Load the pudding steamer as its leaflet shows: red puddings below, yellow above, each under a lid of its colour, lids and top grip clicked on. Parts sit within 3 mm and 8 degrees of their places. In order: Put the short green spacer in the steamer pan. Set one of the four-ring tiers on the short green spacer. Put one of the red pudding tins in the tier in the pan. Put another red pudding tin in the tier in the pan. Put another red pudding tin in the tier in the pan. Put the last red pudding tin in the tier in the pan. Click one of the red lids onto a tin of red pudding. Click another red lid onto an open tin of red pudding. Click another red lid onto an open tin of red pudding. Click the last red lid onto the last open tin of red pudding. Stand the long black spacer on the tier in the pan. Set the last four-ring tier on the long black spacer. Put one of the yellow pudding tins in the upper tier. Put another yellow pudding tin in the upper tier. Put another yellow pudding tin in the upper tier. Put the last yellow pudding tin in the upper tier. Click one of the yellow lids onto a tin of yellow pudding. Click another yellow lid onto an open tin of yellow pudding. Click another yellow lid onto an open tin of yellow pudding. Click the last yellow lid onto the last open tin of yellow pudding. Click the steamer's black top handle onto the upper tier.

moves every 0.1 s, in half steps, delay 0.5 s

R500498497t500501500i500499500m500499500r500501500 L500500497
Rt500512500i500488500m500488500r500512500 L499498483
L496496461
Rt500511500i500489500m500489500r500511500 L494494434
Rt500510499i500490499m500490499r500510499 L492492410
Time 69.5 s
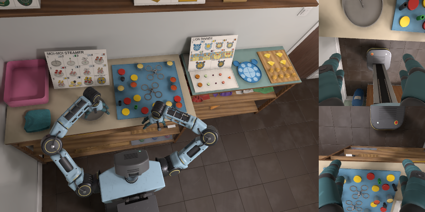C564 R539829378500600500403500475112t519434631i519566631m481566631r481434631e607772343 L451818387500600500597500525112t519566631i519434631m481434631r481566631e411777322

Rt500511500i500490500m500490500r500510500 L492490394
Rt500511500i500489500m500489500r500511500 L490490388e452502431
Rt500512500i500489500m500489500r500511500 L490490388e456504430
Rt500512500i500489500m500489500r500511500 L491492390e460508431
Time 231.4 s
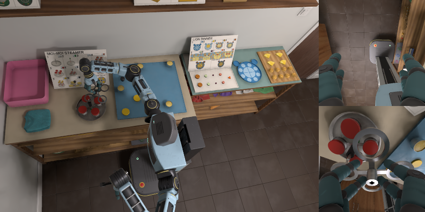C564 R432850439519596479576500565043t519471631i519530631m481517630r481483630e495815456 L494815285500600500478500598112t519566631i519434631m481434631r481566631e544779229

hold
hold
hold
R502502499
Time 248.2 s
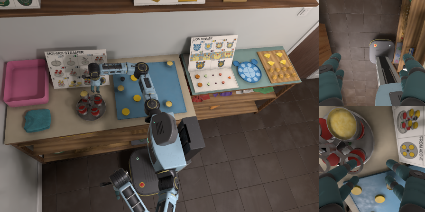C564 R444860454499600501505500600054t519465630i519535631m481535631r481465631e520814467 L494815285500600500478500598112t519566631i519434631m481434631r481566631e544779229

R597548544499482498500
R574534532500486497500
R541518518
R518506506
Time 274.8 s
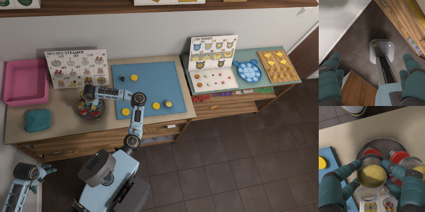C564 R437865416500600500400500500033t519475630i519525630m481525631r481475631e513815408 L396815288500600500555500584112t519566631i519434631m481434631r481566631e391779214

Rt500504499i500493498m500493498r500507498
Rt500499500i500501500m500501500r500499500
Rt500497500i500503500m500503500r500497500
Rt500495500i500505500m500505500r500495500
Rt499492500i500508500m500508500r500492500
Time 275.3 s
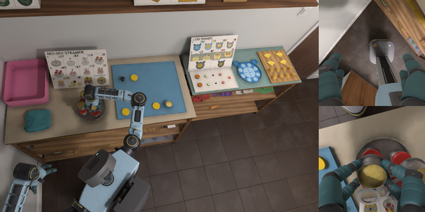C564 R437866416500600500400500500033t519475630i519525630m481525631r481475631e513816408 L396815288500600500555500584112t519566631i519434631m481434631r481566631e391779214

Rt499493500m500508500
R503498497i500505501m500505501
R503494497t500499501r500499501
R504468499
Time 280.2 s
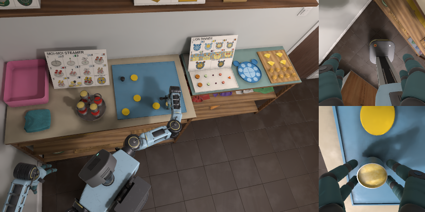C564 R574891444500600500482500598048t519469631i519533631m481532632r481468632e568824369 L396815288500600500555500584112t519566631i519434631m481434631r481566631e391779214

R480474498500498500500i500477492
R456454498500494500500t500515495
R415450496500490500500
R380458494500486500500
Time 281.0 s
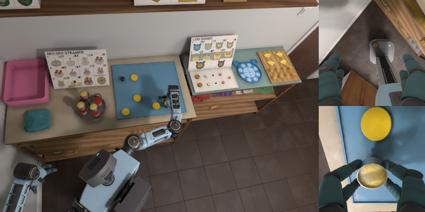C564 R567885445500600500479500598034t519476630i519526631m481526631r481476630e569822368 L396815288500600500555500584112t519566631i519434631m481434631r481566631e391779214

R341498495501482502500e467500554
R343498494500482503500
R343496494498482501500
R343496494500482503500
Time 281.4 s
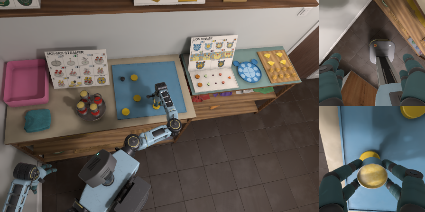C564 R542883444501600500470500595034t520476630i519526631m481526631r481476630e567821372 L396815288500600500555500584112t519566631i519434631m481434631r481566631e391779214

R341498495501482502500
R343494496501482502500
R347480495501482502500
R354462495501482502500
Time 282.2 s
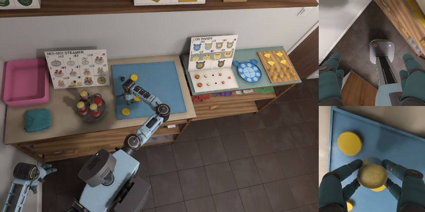C564 R488882443501600500450500587034t520476630i519526631m481526631r481476630e547818395 L396815288500600500555500584112t519566631i519434631m481434631r481566631e391779214

R394384495500488500500
R397386495500488500500e395454521
R410398495500490500500
R428416495503492500500t499514496i501477492m501476491r501521493
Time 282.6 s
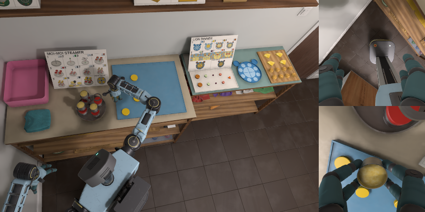C564 R466868442500600500443500582034t520476630i519526631m481526631r481476630e532814404 L396815288500600500555500584112t519566631i519434631m481434631r481566631e391779214

R456446495
hold
hold
hold
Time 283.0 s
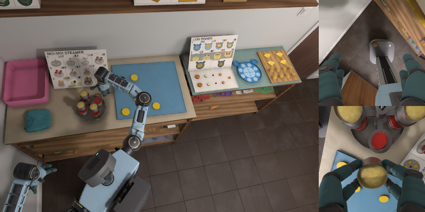C564 R448849442500600499437501578034t520476630i519526631m481526631r481476630e515808408 L396815288500600500555500584112t519566631i519434631m481434631r481566631e391779214

hold
R491528489i501477492m501476491r501521493
R482554481i501477492m501476491r501521493
R481564477i501477492m501476491r501521493
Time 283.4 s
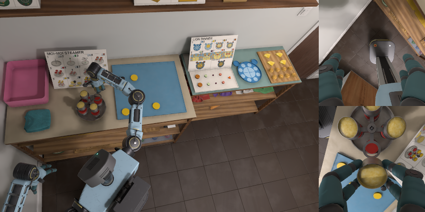C564 R443843442500600500436500576034t519476630i519526631m481525631r481476630e509805408 L396815288500600500555500584112t519566631i519434631m481434631r481566631e391779214

R485554482i501477492m501476491r501521493
R493548488i501477492m501476491r501521493
R498548494i501477492m501476491r501521493
R500544497i501477492m501476491r501521493
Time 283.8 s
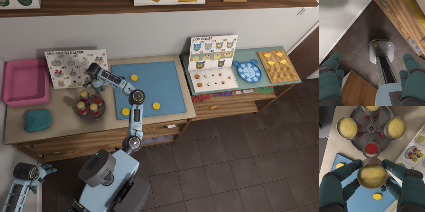C564 R441847441500600500436500576034t519476630i519526631m481525631r481476630e509806408 L396815288500600500555500584112t519566631i519434631m481434631r481566631e391779214

R500534497t499514496i501477492m501476491r501521493
R500520497i502477492m501476491r502521493
Ri502477492m502476491r502521493
Ri502477492m502476491r502521493
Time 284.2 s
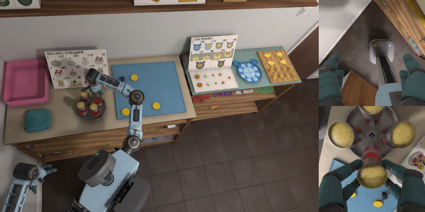C564 R439856439500600500436500577034t519476630i519526631m481525631r481476630e509809408 L396815288500600500555500584112t519566631i519434631m481434631r481566631e391779214

Ri502477492m502476491r502521493
Ri502477492m502476491r502521493
Ri502477492m502476491r502521493
R503502497i502477492m502476491r502521493
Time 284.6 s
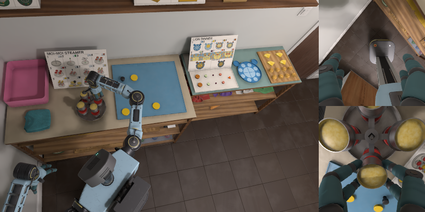C564 R439861439500600500436500577034t519475630i519526631m481525631r481476630e510810408 L396815288500600500555500584112t519566631i519434631m481434631r481566631e391779214

R502506496i502477492m502476491r502521493
R502510496i502477492m502476491r502521493
R500512497i502477492m502476491r502521493
R502512499i502477492m502476491r502521493
R502512499i502477492m502476491r502521493
R502512499i502477492m502476491r502521493
R500512497i502477492m502476491r502521493
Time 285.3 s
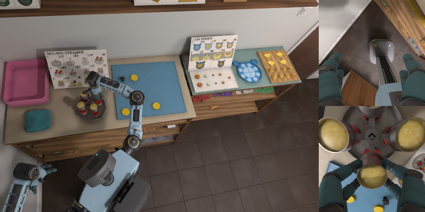C564 R439862438500600500436500577034t519475630i519526631m481525631r481476630e510811408 L396815288500600500555500584112t519566631i519434631m481434631r481566631e391779214

R500510497i502477492m502476491r502521493
Ri502477492m502476491r502521493
Ri502477492m502476491r502521493
Ri502477492m502476491r502521493
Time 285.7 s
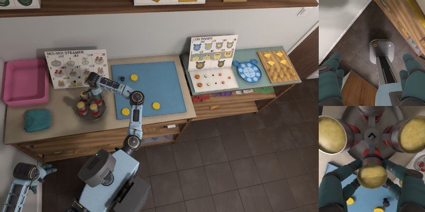C564 R439865439500600500436500577034t519475630i519526631m481525631r481476630e510812408 L396815288500600500555500584112t519566631i519434631m481434631r481566631e391779214

R502500499500498500500i502477492m502476491r502521493
Ri502477492m502476491r502521493
Ri502477492m502476491r502521493
Ri502477492m502476491r502521493
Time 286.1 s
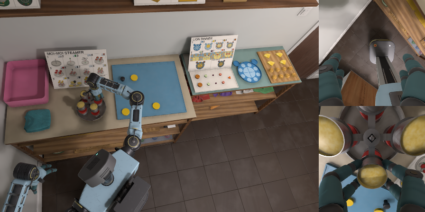C564 R439866439500600500436500577034t519475630i519526631m481525631r481476630e510812408 L396815288500600500555500584112t519566631i519434631m481434631r481566631e391779214

Rt499508498i501487496m501486496r501512497
Rt500501500i500499500m500499500r500501500
Rt500498500i500502500m500502500r500498500
Rt500496500i500504500m500504500r500496500
Rt500491500i500509500m500509500r500490500
Rt500488500i500511500m500511500r500488500
Rt500492500i500507500m500508500r500491500
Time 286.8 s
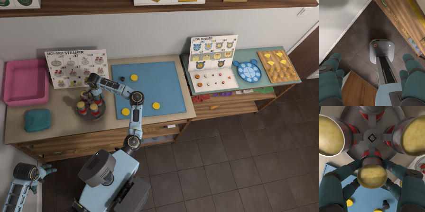C564 R439866439500600500435500576037t519474631i519527631m481527631r481475631e510812408 L396815288500600500555500584112t519566631i519434631m481434631r481566631e391779214

Rm500504500r500496500
hold
hold
R503484497e497488500
R504456499500502500500
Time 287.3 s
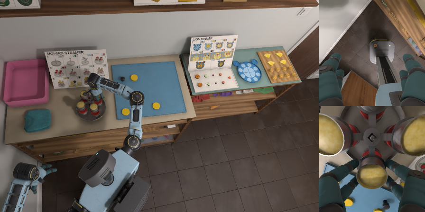C564 R439867439500600500435500576055t519464631i519536631m481535631r481465631e510812408 L396815288500600500555500584112t519566631i519434631m481434631r481566631e391779214

R517428501500506500500
R543410508500514500500
R574428516500522500500
R605472522500532500500
R625520528499538498500
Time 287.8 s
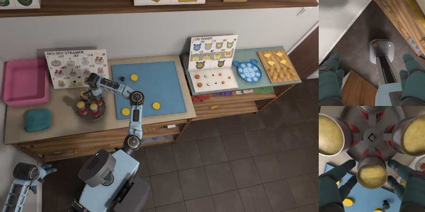C564 R439865439500600500435500576058t519463631i519537631m481537631r481463631e510811408 L396815288500600500555500584112t519566631i519434631m481434631r481566631e391779214

R634546531499542498500
R636556532499542498500
R635558530499542498500
R634556528500542500500
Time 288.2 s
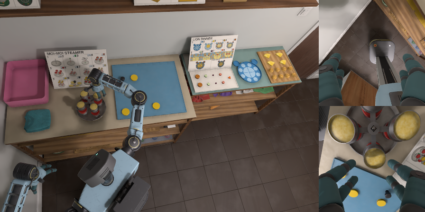C564 R447853441499600500442499581058t519463631i519537631m481537631r481463631e518809407 L396815288500600500555500584112t519566631i519434631m481434631r481566631e391779214

R634556528502542499500
R635556530502542499500
R635556530500542497500e555520459
R625552528499538498500e544518465
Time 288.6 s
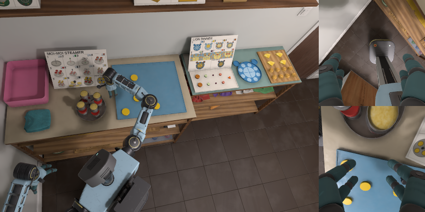C564 R470860446499600500464500593058t519463631i519537631m481537631r481463631e535814403 L396815288500600500555500584112t519566631i519434631m481434631r481566631e391779214

R609546523500534500500e535516470
R579534517502524499500
R545518507502514499500
R518504500
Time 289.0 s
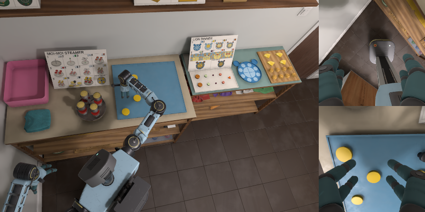C564 R493870452499600500488500599058t519463631i519537631m481537631r481463631e547818395 L396815288500600500555500584112t519566631i519434631m481434631r481566631e391779214

hold
hold
hold
R500526500
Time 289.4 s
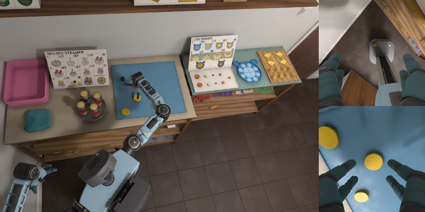C564 R511878456499600500507500600058t519463631i519537631m481537631r481463631e552820392 L396815288500600500555500584112t519566631i519434631m481434631r481566631e391779214

R498552501
R498570501
R499568498
R500558497
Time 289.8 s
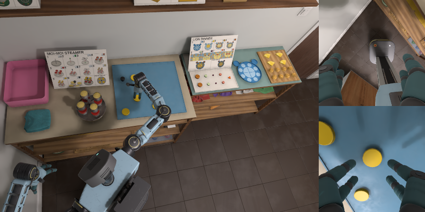C564 R512878457500600500508500600058t519463631i519537631m481537631r481463631e552820391 L396815288500600500555500584112t519566631i519434631m481434631r481566631e391779214

R502544496
R502530496
R500520497
R500512497
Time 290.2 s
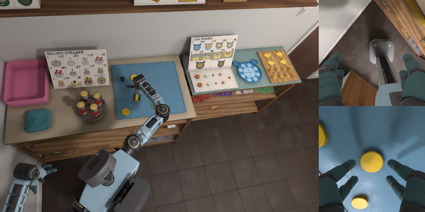C564 R511889457500600499508500600058t519463631i519537631m481537631r481463631e550820393 L396815288500600500555500584112t519566631i519434631m481434631r481566631e391779214

hold
hold
hold
Rt499505500i500495500m500495500r500505500
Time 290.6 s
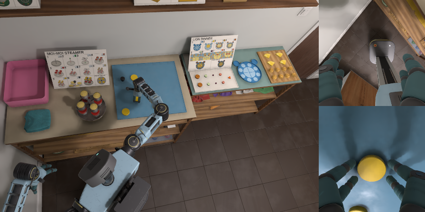C564 R512895457500600500508500600058t519463631i519537631m481537631r481463631e549819394 L396815288500600500555500584112t519566631i519434631m481434631r481566631e391779214

hold
Rt500505500i500495500r500505500
Rt500505500i500495500m500495500r500505500
Rm500495500
Rt500505500i500492499m500491499r500508499
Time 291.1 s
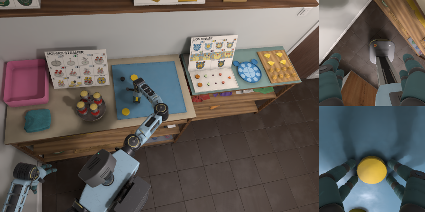C564 R511896457500600500508500600057t519463631i519537631m481537631r481464631e549819394 L396815288500600500555500584112t519566631i519434631m481434631r481566631e391779214

Rt500514497i500476494m500477494r500523494
Rt500523493i500464487m500466488r500535487
R489488496t500520494i500469489m500472490r500529489
R467468491500502500500t500515496i500475493m500479494r500522493
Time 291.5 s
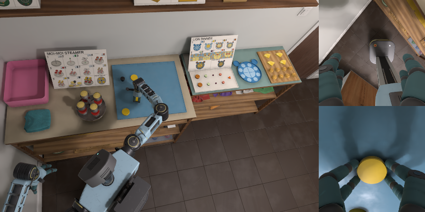C564 R511896457500600500508500600047t519469631i519532631m481533631r481469631e549819394 L396815288500600500555500584112t519566631i519434631m481434631r481566631e391779214

R429460484500504500500t499511498i500480495m500484496r500517496
R388468476500506500500t499508498i500484496m500487497r500513497
R363474471500508500500t499507499i500486497m500490498r500511498
R355464471500508500500t499506499i500488498m500492499r500509498
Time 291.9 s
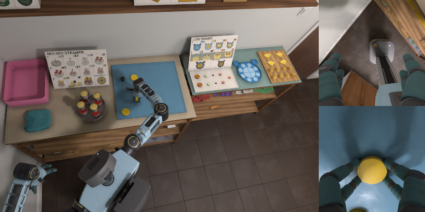C564 R511896457500600500508500600042t519471630i519530631m481529631r481472631e549819394 L396815288500600500555500584112t519566631i519434631m481434631r481566631e391779214

R363438471500508500500t500506499i500489498
R379408474m500492499r500509498
R393386475501506502500m500492498
R400376477
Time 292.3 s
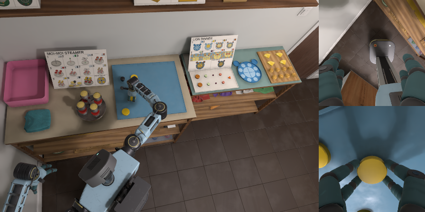C564 R495890454500600500511500599044t519471630i519530631m481529631r481471631e544818398 L396815288500600500555500584112t519566631i519434631m481434631r481566631e391779214

R401376479500506500500e428462524 Le498502501
R398378479500506500500
R390386478500506500500i500487498r500510498
R379402474500506500500
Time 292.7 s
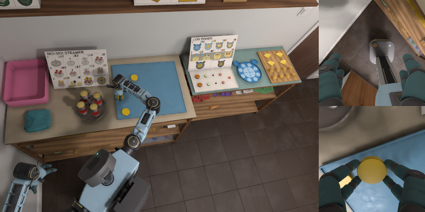C564 R473877450500600500515500599044t519470630i519531631m481530631r481471631e534816403 L396815288500600500555500584112t519566631i519434631m481434631r481566631e391779214

R366416472500508500500
R359428470500508500500
R368438470501508502500
R386448473501506502500
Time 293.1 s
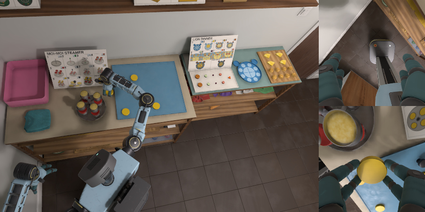C564 R455856446500600500519500598044t519470630i519531631m481530631r481471631e521809407 L396815288500600500555500584112t519566631i519434631m481434631r481566631e391779214

R421462480
R458478488
hold
hold
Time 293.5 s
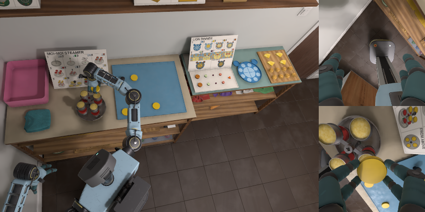C564 R432843442501600499523500597044t519470630i519531631m481530631r481471631e498802407 L396815288500600500555500584112t519566631i519434631m481434631r481566631e391779214

R503500500
hold
R496518501t499511497i501480494m501484496r501518495e493500498
R484548506t499518495i501471490m501475492r501527491
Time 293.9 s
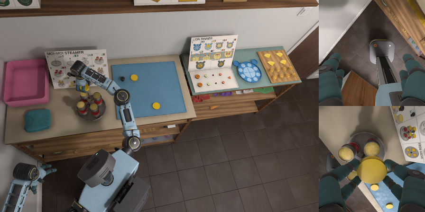C564 R421838439501600500525500597044t519470630i519531631m481530631r481471631e487799404 L396815288500600500555500584112t519566631i519434631m481434631r481566631e391779214

R477568507i501470490m501474492r501527491
R477566507i501471490m501475492r501526491
R485558504t499516496i501473491m501476493r501525492
R494554500i501473491m501477493r501524492
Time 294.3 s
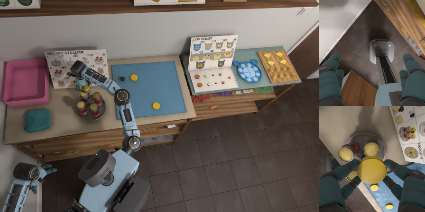C564 R421839439500600500525500597044t519471630i519531631m481529631r481471631e487800404 L396815288500600500555500584112t519566631i519434631m481434631r481566631e391779214

R500550497t499515496i501474491m501478493r501523492
R503540497
R502526499i501474492m501478494r501523493
R502512499
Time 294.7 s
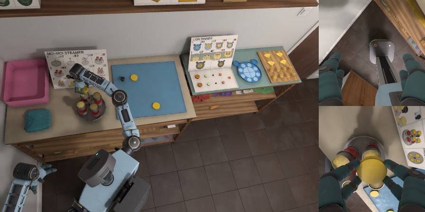C564 R417850441501600500525500597043t519471630i519530631m481529630r481472631e483803403 L396815288500600500555500584112t519566631i519434631m481434631r481566631e391779214

hold
hold
hold
hold
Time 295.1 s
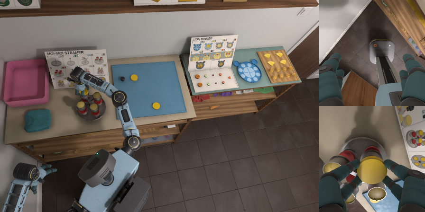C564 R417858441500600500525500597043t519471630i519530631m481529630r481472631e484807404 L396815288500600500555500584112t519566631i519434631m481434631r481566631e391779214

R500500497
R500502497
R502504496
R503508497
R503512497
R502514499
R502514499
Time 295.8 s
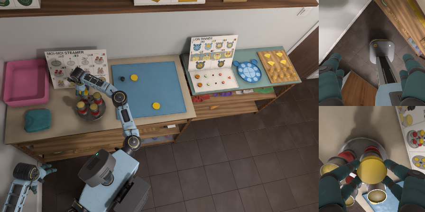C564 R417859441500600500525500597043t519471630i519530631m481529631r481472631e484807404 L396815288500600500555500584112t519566631i519434631m481434631r481566631e391779214

R502516499
R502518499
hold
hold
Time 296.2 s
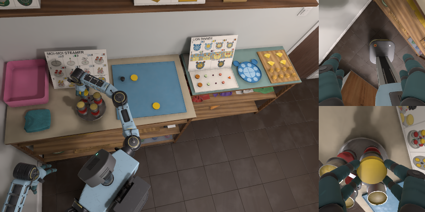C564 R417860441500600500525500597043t519471630i519530631m481529631r481472631e484808404 L396815288500600500555500584112t519566631i519434631m481434631r481566631e391779214

Ri501473491m501476493r501522493
hold
hold
R503510497
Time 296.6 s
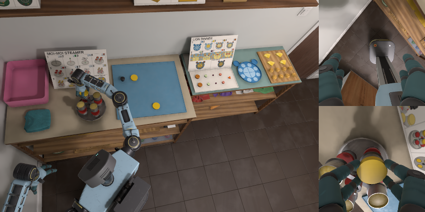C564 R417861440499600500525500597042t519472629i519531631m481530631r481473630e484808404 L396815288500600500555500584112t519566631i519434631m481434631r481566631e391779214

R503518497
R503522500
R503524500
Ri500473492m500475492r500523493
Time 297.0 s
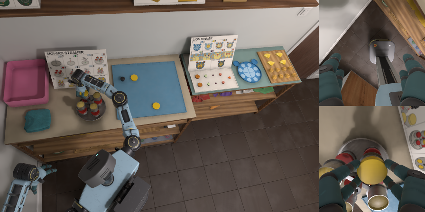C564 R417863441500600500525500597042t519472630i519530631m481529631r481472630e484809404 L396815288500600500555500584112t519566631i519434631m481434631r481566631e391779214

hold
R503512500
R503504500
R503500500
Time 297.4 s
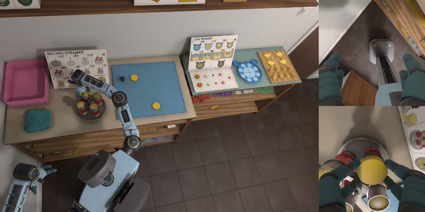C564 R417863440500600500525500597043t519472630i519531631m481529631r481473630e484809404 L396815288500600500555500584112t519566631i519434631m481434631r481566631e391779214

R503496500t500516496i500472491r500524492
R503494500
R502492499
Re500492497
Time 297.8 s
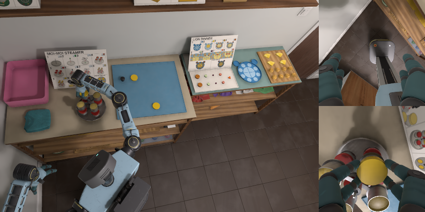C564 R417863440500600500525500597043t519472630i519531631m481529630r481473630e484809404 L396815288500600500555500584112t519566631i519434631m481434631r481566631e391779214

hold
hold
hold
hold
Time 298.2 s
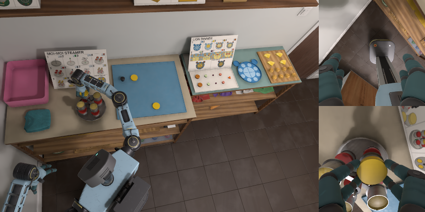C564 R417863441500600500525500597042t520472630i519531631m481529630r481473630e484809404 L396815288500600500555500584112t519566631i519434631m481434631r481566631e391779214

Rt499511498i500479495m500481495r500518495
Rt500504500i500493499m500494499r500506499
Rt500499500i500501500m500501500r500499500
Rt500497500i500503500m500503500r500497500
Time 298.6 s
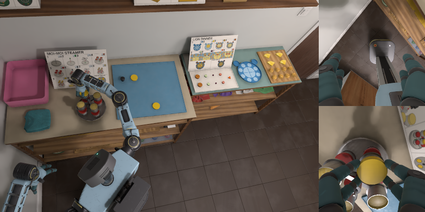C564 R417862441500600500525500597042t520472630i519531631m481529630r481473630e485808404 L396815288500600500555500584112t519566631i519434631m481434631r481566631e391779214

Rt500496500i500505500m500505500r500496500
Rt499493500i500506500m500507500r500492500
Rr500492500
Rt499496500i500502500m500503500r500495500
R503492497t500499501m500501501
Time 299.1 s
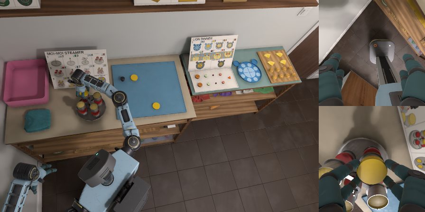C564 R417862441500600500525500597047t520470630i519533631m481531630r481470630e485808404 L396815288500600500555500584112t519566631i519434631m481434631r481566631e391779214

R509466498t500500501
R523436499r500500501
R560426499500502500500
R601436499
